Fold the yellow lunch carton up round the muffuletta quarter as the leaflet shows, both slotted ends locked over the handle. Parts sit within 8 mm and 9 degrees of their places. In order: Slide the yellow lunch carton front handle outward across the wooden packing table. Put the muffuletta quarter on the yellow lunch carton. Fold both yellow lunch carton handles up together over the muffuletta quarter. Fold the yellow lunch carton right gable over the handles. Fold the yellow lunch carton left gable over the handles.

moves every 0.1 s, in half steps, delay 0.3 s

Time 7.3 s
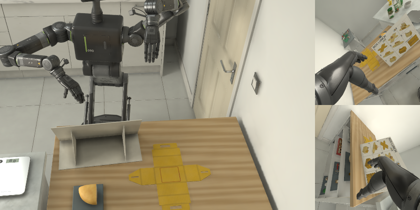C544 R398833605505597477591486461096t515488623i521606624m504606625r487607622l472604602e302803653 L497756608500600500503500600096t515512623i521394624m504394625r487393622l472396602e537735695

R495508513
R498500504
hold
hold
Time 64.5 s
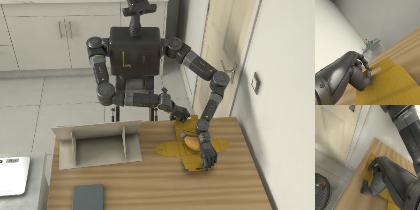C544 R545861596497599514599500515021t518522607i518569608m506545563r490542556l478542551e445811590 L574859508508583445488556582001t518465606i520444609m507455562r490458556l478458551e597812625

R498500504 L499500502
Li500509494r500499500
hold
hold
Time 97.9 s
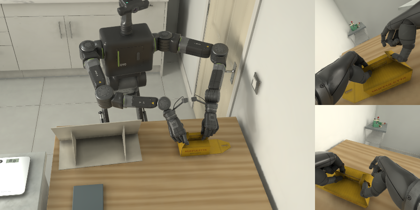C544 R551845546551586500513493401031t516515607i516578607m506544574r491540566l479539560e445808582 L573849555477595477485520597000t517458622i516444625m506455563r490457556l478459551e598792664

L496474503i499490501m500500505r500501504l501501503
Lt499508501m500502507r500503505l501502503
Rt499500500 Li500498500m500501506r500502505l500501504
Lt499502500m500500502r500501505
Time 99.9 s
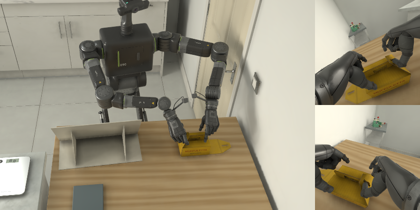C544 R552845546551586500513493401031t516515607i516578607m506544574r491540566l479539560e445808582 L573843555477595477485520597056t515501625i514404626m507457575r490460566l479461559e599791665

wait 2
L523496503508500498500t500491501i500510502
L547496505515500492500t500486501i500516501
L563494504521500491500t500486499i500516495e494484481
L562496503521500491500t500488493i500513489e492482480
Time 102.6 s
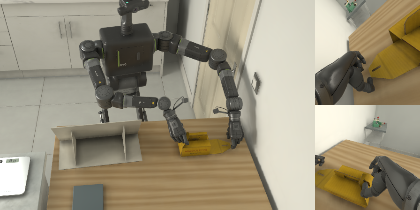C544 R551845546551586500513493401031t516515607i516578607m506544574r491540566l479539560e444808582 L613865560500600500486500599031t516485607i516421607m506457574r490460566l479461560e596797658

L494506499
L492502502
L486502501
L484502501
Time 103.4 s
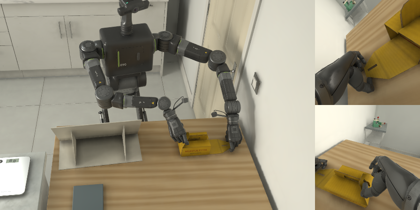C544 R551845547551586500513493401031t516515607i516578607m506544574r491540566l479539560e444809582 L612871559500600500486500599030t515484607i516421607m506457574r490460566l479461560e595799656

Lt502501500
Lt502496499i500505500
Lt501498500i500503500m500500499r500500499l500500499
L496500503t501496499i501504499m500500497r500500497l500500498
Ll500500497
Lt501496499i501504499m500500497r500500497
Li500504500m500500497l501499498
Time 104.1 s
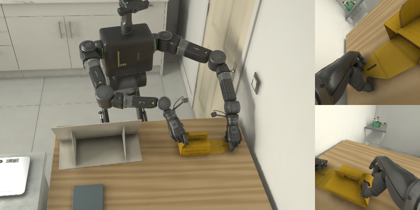C544 R551845546551586500513493401031t516515607i516578607m506544574r491540566l479539560e444809582 L611871559500600500486500599027t516482607i516424607m506457574r490460566l479461560e595799656

L495494502499500497500r500499498
L495486502500500496500m500500498l500499498
L493472501502500492500
L489456499502500488500
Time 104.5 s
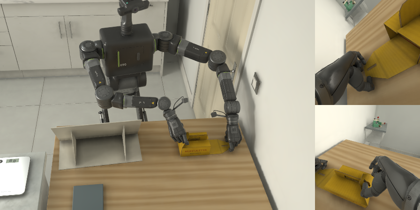C544 R551845547551586500513493401031t516515607i516578607m506544574r491540566l479539560e444809582 L611871559500600500486500599026t516481606i517425607m506456571r490460563l479461557e595799656

L483448498501500485500
Rt501500500 L478446499501500485500
L473448499504500484500
L470450497504500484500
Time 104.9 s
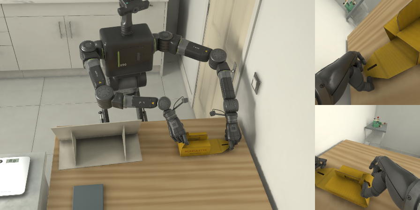C544 R551845546551586500513493401031t515515607i516578607m506544574r491540566l479539560e444809582 L611867559506600501486500599025t516481607i516425607m506456568r490459561l478460555e596796657

L470458497503500486500e497472494
L474468498503500490500
L487486500
L502508501503500504500
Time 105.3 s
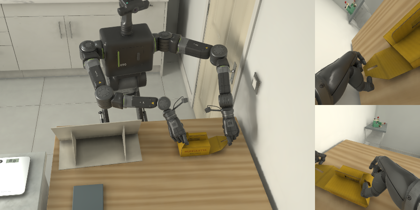C544 R551844546551586500513493401030t515516607i516578607m506544574r491540566l479539560e444809582 L607857559517599502486501599025t516481607i516425607m506456568r490459561l478460555e596790658

L514522503500500509500
Rt502500500 L516528504499500511500
L515528506499500511500
L513530505499498511500
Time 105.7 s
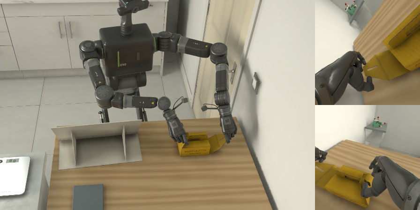C544 R551844546551586500513493401030t515516607i516578607m506544574r491540566l479539560e444808582 L605854559520598502486500599025t516481607i516426607m506456568r490459561l478460555e596787658

L510526503500498509500
R499498502500500500500t501499500 L505518503501500507500
L502508501
L499504502501500503500
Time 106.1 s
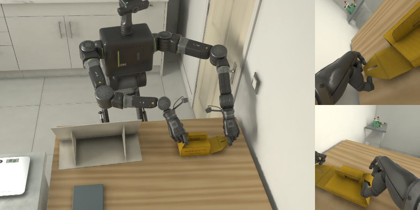C544 R551844546551586501513493401030t516516607i516578607m506544574r491540566l479539560e444808582 L609860559513599501486501599025t516481607i516426607m506456568r490459561l478460555e596791658

hold
hold
Li500502500
Lt500499500i500501500
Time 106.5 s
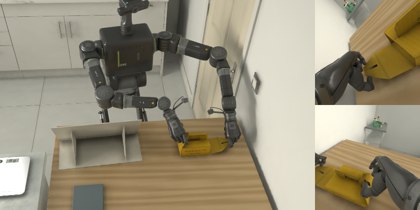C544 R551845547551586501513493401030t516516607i516578607m506544574r491540566l479539560e444808582 L610863559509600501486500599025t516481607i516426607m506456568r490459561l478460555e596793658

Lt500501500i500499500
Lt499502500
Rt501499501 Li500498500
Lt499502501i499498500
Li500498500
Rt500499500 Lt501501501i500499500
L499498502496500500500t501501500m500500502r500500501l500500501
L498502504486504501500i500499500m500500504r500500502l500500502
R497498501 L496508507472508506500t501500499i500499501m500500504
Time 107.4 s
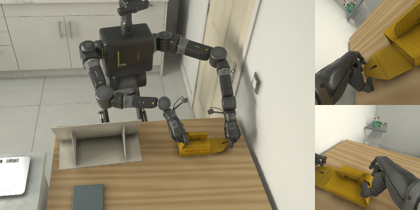C544 R551844547551586501513493401031t517516607i516578607m506544574r491540566l479539560e444808582 L610863559509600502486500599029t514484608i516423607m506456568r490459561l478460555e596793658

Rt499499500 L495510509463510505500m500500503r500500502l500500502
L497512510460510506500m500500502r500500502
L495512504463508505500
L498514499469506504500r500500502l500500501
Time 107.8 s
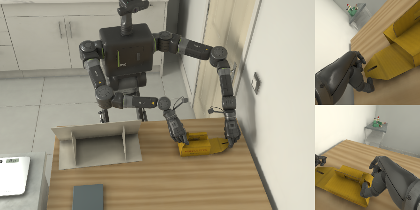C544 R551845546551586501513493401031t517515607i516578607m506544574r491540566l479539560e444808582 L610864559507599492489508599030t516485608i516422607m506457572r490459563l478460556e597795661

L499508488479504500500r500501501
Rt500501500 L500500482
Rt500501500 L496486478l501501501
L494476481501500503500
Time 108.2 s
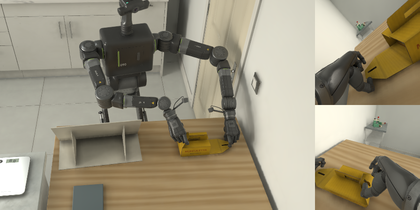C544 R551844547551586501513493401031t516515607i516578607m506544574r491540566l479539560e444808582 L609867559503595468493532594030t516484607i516422608m506457574r490459565l478460558e599801669

L490458488500500509500
L484446496498504517500
L478440499499504520500e503492506
L471444498501504519500e503484499
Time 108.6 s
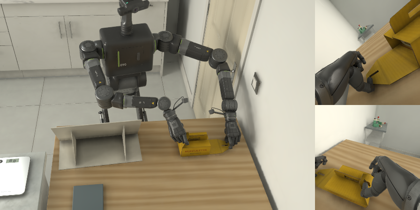C544 R551845546551586501513493401031t516515607i516578607m506544574r491540566l479539560e444808582 L610866555502593464494536593030t516484607i516422608m506457574r490460566l479461559e598803667

L464446495508504520500m500500501
L460452495514504521500
L456456493516504525500
L454464494517504527500
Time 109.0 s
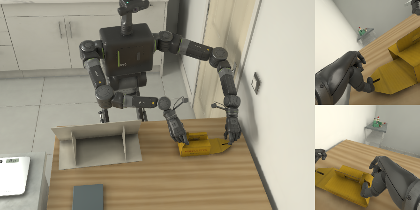C544 R551845546550586501513493401031t516515607i516578607m506544574r491540566l479539560e444808582 L607857554492593464492535593030t516484607i516422608m506457574r490460566l479461559e599801668

L451470494518504530500
L451474494515502531500
L449482493515502531500
L452488493515500528500
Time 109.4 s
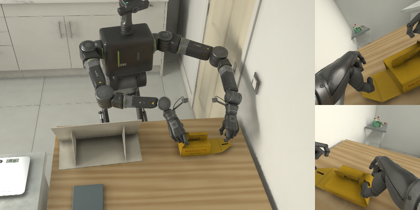C544 R551845546551586501513493401031t516516607i516578607m506544574r491540566l479539560e444808582 L597847552474593474489524597030t516484607i516422608m506457574r490460566l479461559e598798665

L458492494510500519500
L470494497507498508500
hold
L493496501
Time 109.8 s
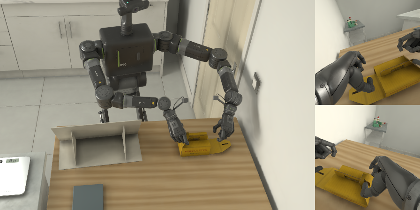C544 R551845546551586501513493401031t516516607i516578607m506544574r491540566l479539560e444808582 L589844551457589484487512598030t516484607i516422608m506457574r490460566l479461559e596798659

hold
hold
hold
L517510511494500486500e506494510
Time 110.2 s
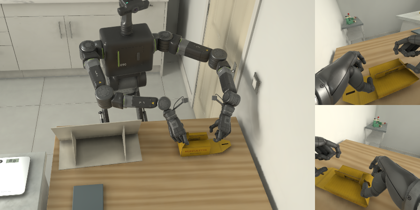C544 R551845546551586501513493401031t516516607i516578607m506544574r491540566l479539560e444808582 L584843551451586487486507599030t516484607i516422608m506457574r490460566l479461559e596797658

L537522520490498472500
L549530526487498466500
L548532525487498466500
L548536525485498465500
L546532524485498465500
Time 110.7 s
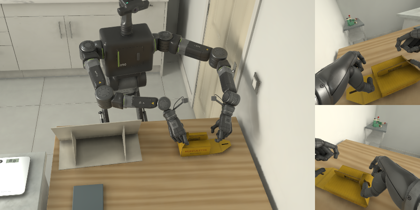C544 R551845546551586501513493401031t516516607i516578607m506544574r491540566l479539560e444808582 L587846552459590484486511598030t516484607i516422608m506457574r490460566l479461559e597796661

L548532525485496465500
L546534524487496466500
L538540518488498471500
L529542513489498478500e501508507
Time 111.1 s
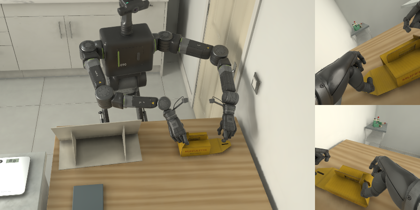C544 R551845546551586501513493401030t515516607i516578607m506544574r491540566l479539560e444808582 L598853556481595474489524596030t516484607i516422608m506457574r490460566l479461559e599797668

L517540507490500488500e498510499
L507536504494500494500
L500526500
L497514501497500501500
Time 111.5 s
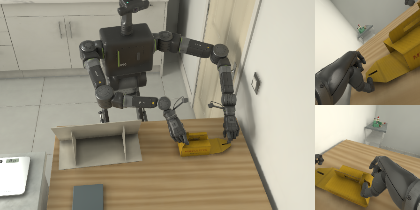C544 R551845547551586501513493401030t516516607i516578607m506544574r491540566l479539560e444808582 L608861560501594466493534594030t516484607i516422608m506457574r490460566l479461559e600799672

L496504500
L496500503
hold
hold
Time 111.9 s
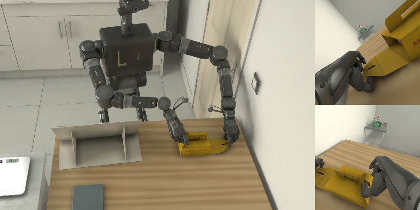C544 R551845546551586501513493401030t516516607i516578607m506544574r491540566l479539560e444808582 L609867560503593463494537593030t516484607i516422608m506457574r490460566l479461559e600801671

hold
L497498494t499501500
L499498486
L498498478
L496498478
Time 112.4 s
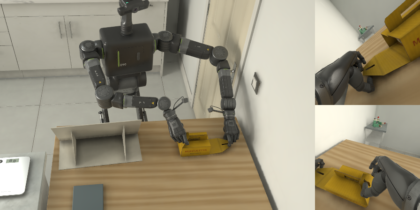C544 R551845546551586501513493401030t516516607i516578607m506544574r491540566l479539560e444808582 L609867560502593463494537593030t516484607i516422608m506457574r490460566l479461559e600801671

L497498480
L499496484
L497494489
L497492496
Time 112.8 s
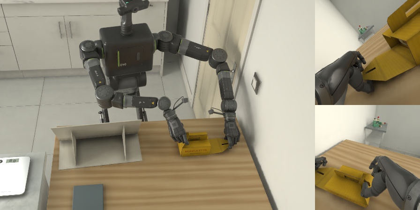C544 R551845546551586501513493401031t516516607i516578607m506544574r491540566l479539560e444808582 L610868556502593463494537593031t515485607i516422608m506457574r490460566l479461559e599803668

L496486500t501499500
L496476503
L492460502498500508500
L486448501498504517500
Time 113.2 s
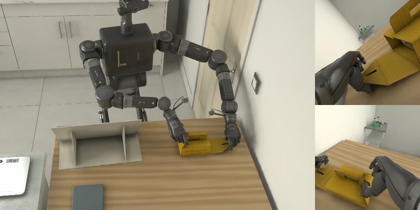C544 R551845546551586501513493401030t516516607i516578607m506544574r491540566l479539560e444808582 L610867553502593463494537593031t515485607i516422608m506457574r490460566l479461559e598804666

L477442501500506521500
L471444498502504517500
L468446497509502518500e502474492
L462450496516504522500e499472481
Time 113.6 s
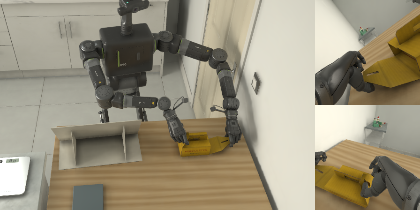C544 R551845546551586501513493401030t516516607i516578607m506544574r491540566l479539560e444808582 L608860553495592462493538592030t516484607i516422608m506457574r490460566l479461559e599803668

L457456495518504525500
L454462494518504525500t500501500
L451470494517504527500
L449474493518504530500
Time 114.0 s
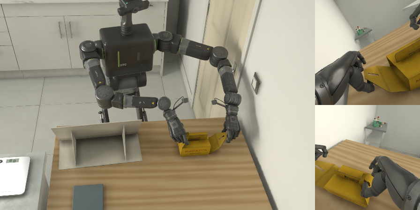C544 R551845546551586501513493401030t516516607i516578607m506544574r491540566l479539560e444809582 L603851553483593467491532594030t516484607i516422608m506457574r490460566l479461559e599799667

L448480495517502532500
L449484493515500531500
L459490496511500522500
L470494497506498510500t500499500
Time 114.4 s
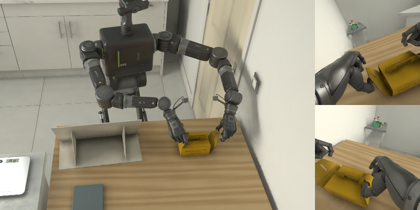C544 R551845546551586501513493401030t516516607i516578607m506544574r491540566l479539560e444808582 L592845552462591481488516598031t516485607i516422608m506457574r490460566l479461559e597797662

L484496501504498502500
Lt500499499
hold
hold
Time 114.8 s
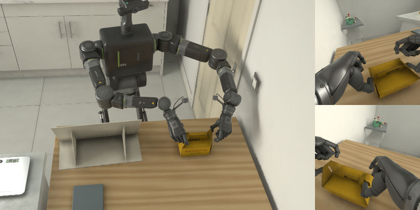C544 R551845546551586501513493401030t516516607i516578607m506544574r491540566l479539560e444808582 L585843551451586487486508599031t516485607i516422608m506457574r490460566l479461559e596797659

L487496500t500501500
Re503488499 L476496499
R499498502 L471496498
Re505482498 L476498499
L479498498
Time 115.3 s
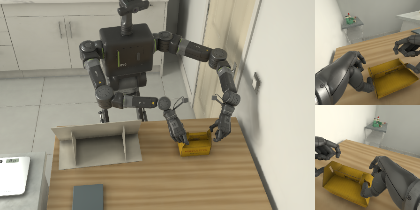C544 R551845546551586501513493401030t516516607i516578607m506544574r491540566l479539560e444808582 L583843551451586487486507599030t516484607i516422608m506457574r490460566l479461559e596797659

R500500500 L480500499
L482500500500502500500
Rt501500500 L484502501e498494499
R501500503 L487502500
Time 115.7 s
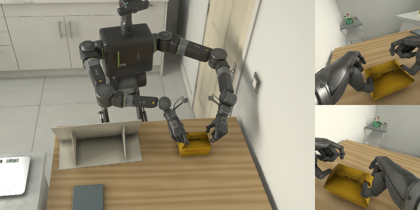C544 R552845547551586501513493401030t515516607i516578607m506544574r491540566l479539560e444806582 L579843550452586487486507599030t515484607i516422608m506457574r490460566l479461559e596796658

L487502500t501501500
L485504499
Rt502499500 L487504500
L489502499t502501501
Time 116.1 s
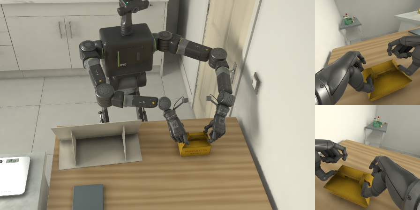C544 R552845546551586501513493401030t515516607i516578607m506544574r491540566l479539560e445805582 L576844550451586488487507599030t515484607i516422608m506457574r490460566l479461559e596796658

R499500502 L491502500
hold
hold
R492494502 L498496504t503501500
R486488501 L504490505
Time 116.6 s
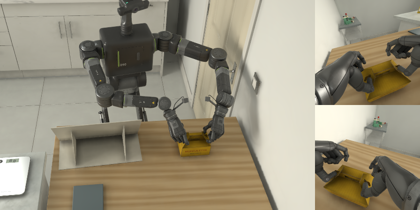C544 R552845546551586501513493401030t515516607i516578607m506544574r491540566l479539560e445806582 L575845550451586488487507599030t515484607i516422608m506457574r490460566l479461559e596796657

R479482500t502499500 L511484506498498499500
R476478503t499500500 L514478507t499500500
R469468506 L517470511
R463458505 L518462514
R456448506 L518450517
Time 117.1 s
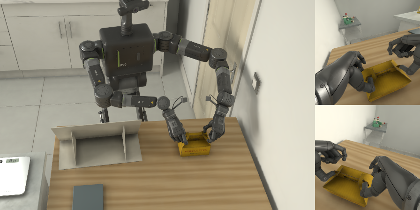C544 R550843546551586501513493401031t517515607i516578607m506544574r491540566l479539560e442805581 L576844550451586488487507599031t518485607i516422608m506457574r490460566l479461559e596795658

R451446508e458470485 L520442517
R450444510e456468486 L522438518
R452446509500498500500e456468488 L522442518
R463458505e470480493 L517454516
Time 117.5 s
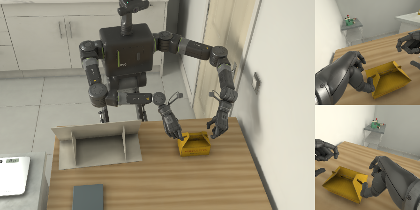C544 R544837547551586500513493401031t516515607i516578607m506544574r491540566l479539560e436802578 L579838552451586487486507599031t516485607i516422608m506457574r490460566l479461559e597793661

R476472503 L509468509
R489486503 L502486505
hold
hold
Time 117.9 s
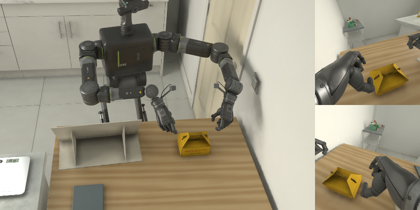C544 R535826549551586501514493401031t516515607i516578607m506544574r491540566l479539560e427797576 L585826556452586487486507599031t516485607i516422608m506457574r490460566l479461559e598790664

hold
hold
hold
hold
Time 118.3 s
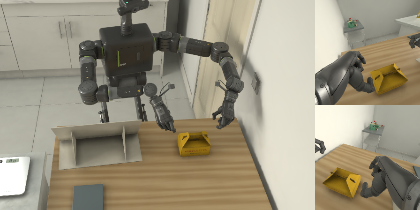C544 R534825549551586501514493401031t516515607i516578607m506544574r491540566l479539560e426796576 L585825556451586487486507599031t516485607i516422608m506457574r490460566l479461559e598789664

hold
hold
hold
hold
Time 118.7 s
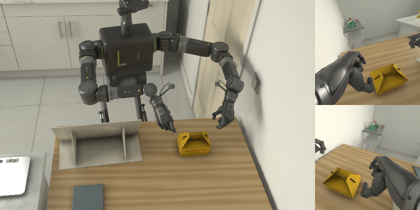C544 R534825549551586501514493401031t516515607i516578607m506544574r491540566l479539560e426796576 L585825556451586487486507599031t516485607i516422608m506457574r490460566l479461559e598789664

hold
R497498501
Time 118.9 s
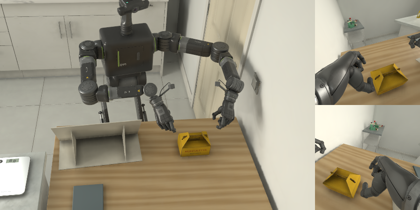C544 R534825549551586501514493401031t516515607i516578607m506544574r491540566l479539560e426796576 L585825556451586487486507599031t516485607i516422608m506457574r490460566l479461559e598789664

done
